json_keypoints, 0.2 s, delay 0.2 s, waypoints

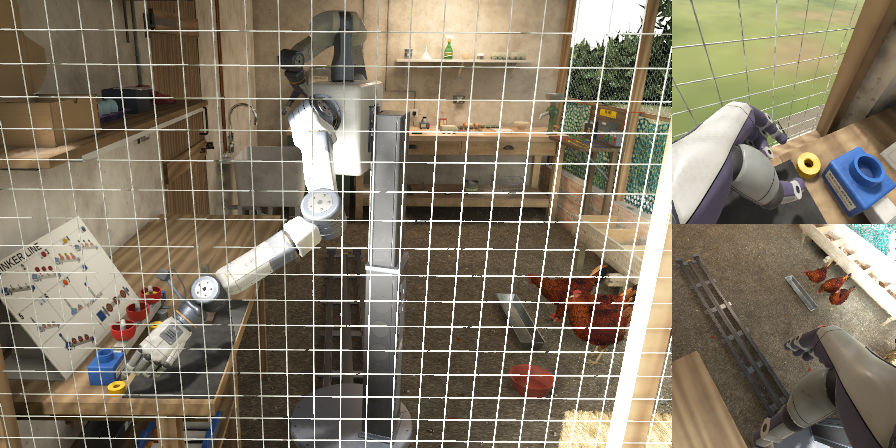R 300 -251 1350, 38 -8 -92, -61 -77 -18, 96, tips 15 -12 123, 21 106 124, 4 106 125, -13 107 122, -28 104 102. L 270 794 916, 64 9 -76, 13 -99 0, 30, tips 15 -16 124, 15 -78 125, 7 -43 74, -10 -40 66, -22 -39 60. Base. Camera -456 1618 1571, 29 -91 -31, -95 -31 1
{"right": {"points": [254.3, -241.1, 1460.6, 334.9, -205.8, 1360.5, 264.6, -295.7, 1339.4], "thumb": [15.0, -12.1, 123.1], "index": [21.1, 105.6, 124.2], "middle": [4.0, 106.3, 125.3], "ring": [-12.5, 106.7, 121.6], "little": [-28.1, 104.4, 102.2]}, "left": {"points": [192.4, 783.7, 1006.8, 273.0, 769.6, 915.5, 266.4, 818.7, 915.6], "thumb": [15.2, -15.9, 124.1], "index": [15.4, -77.8, 125.4], "middle": [6.6, -43.0, 73.7], "ring": [-9.6, -40.1, 65.7], "little": [-21.6, -39.0, 59.7]}, "base": [0.0, 0.0, 0.000]}

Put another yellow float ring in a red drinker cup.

{"right": {"points": [253.2, -240.9, 1459.7, 335.1, -206.1, 1360.5, 265.3, -296.3, 1339.0]}, "left": {"points": [188.9, 790.1, 1006.1, 269.3, 776.3, 914.6, 262.6, 825.5, 914.8], "thumb": [15.4, -15.2, 124.1], "index": [15.4, -77.7, 125.4], "middle": [6.6, -43.0, 73.8], "ring": [-9.7, -41.6, 64.6], "little": [-21.3, -39.0, 58.2]}, "base": [0.1, -0.1, 0.000]}
